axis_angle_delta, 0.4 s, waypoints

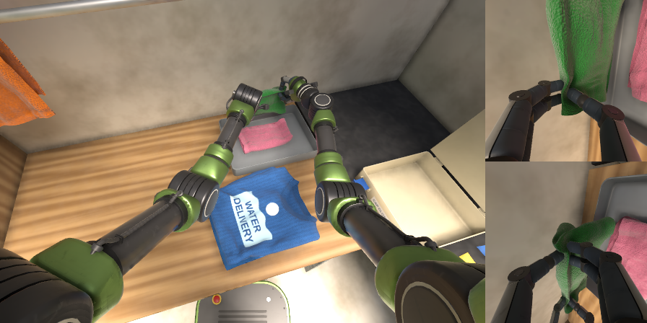R 863 -161 207, 67 34 -66, -59 -30 -75, 3, tips 0 -11 143, 12 9 145, -12 9 145. L 819 -3 195, 89 7 -45, -45 -3 -89, 3, tips 0 10 142, 12 -11 144, -12 -9 144. Base. Head 0 57. Camera 106 -1 860, 54 0 -84, 0 -100 0

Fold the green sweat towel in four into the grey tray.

right position: -0.6 -0.2 -4.0; rotation: -0.52 0.85 -0.02 2.0; gripper: 0.0; thumb: 0.0 1.7 -0.9; index: 0.0 -1.3 -0.6; middle: 0.0 -1.3 -0.5
left position: -0.6 -0.2 -4.0; rotation: -0.11 0.99 0.00 4.4; gripper: 0.0; thumb: 0.0 -1.6 -0.8; index: 0.0 1.2 -0.5; middle: 0.0 1.1 -0.5
base: 0.0 0.0 0.0
